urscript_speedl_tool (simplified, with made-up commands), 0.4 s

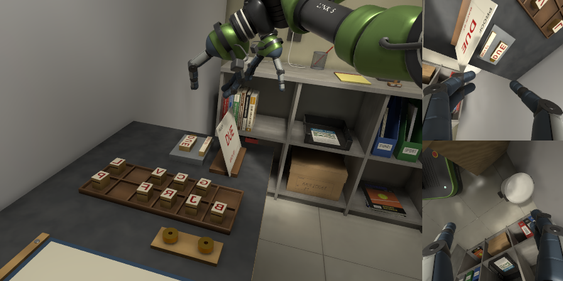R 204 239 987, 0 100 0, -69 0 72, 126, tips 0 -75 146, 12 74 147, -12 74 147. L 14 180 657, -24 91 35, -96 -16 -23, 59, tips 0 39 145, 12 -38 147, -12 -38 146. Base. Camera 363, 3 44 90, 100 -8 0

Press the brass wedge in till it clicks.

halt
